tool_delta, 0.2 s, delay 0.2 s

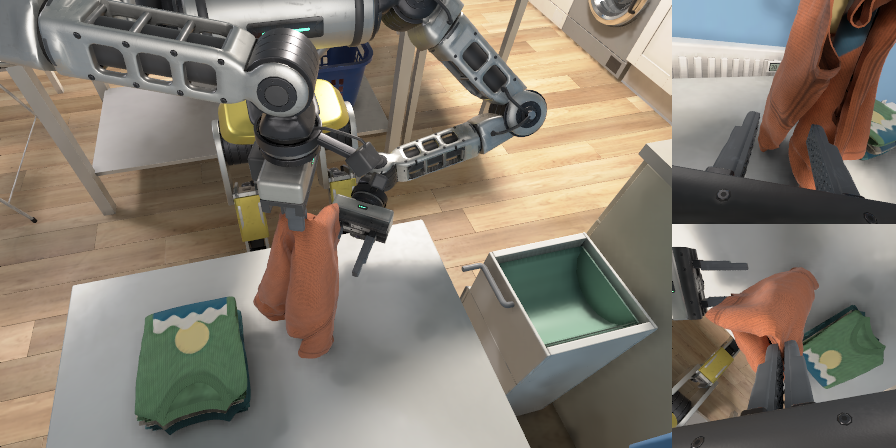R -46 424 344, 0 100 0, -15 0 -99, 4. L 16 616 398, -36 16 -92, -93 0 37, 45. Base. Camera 1439, 1 79 62, 100 -1 0

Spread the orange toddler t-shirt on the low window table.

R500500500500500500501 L502505514504503500500 B500500500
